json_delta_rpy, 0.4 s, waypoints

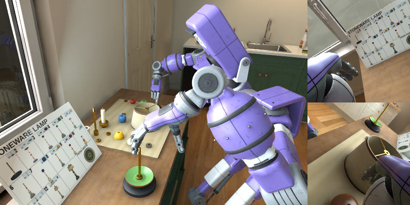R 188 -569 92, 0 0 -100, 49 87 0, 71, tips 15 -12 123, 15 104 124, 6 44 74, -10 40 66. L 493 230 362, 0 0 -100, -91 42 0, 96, tips 15 12 123, 21 -106 124, 4 -106 125, -13 -107 122. Base. Camera 675 669 722, -31 -84 -44, -94 34 3

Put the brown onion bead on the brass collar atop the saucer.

{"right": {"position": {"x": 1.4, "y": -0.7, "z": -21.0}, "grip": 0.61, "thumb": {"thumb_x": 0.0, "thumb_y": 10.0, "thumb_z": 2.0}, "index": {"index_x": 0.0, "index_y": -6.9, "index_z": 0.9}, "middle": {"middle_x": 0.0, "middle_y": 0.0, "middle_z": 0.1}, "ring": {"ring_x": 0.0, "ring_y": 0.0, "ring_z": 0.1}}, "left": {"position": {"x": -0.1, "y": 0.1, "z": -0.2}}}
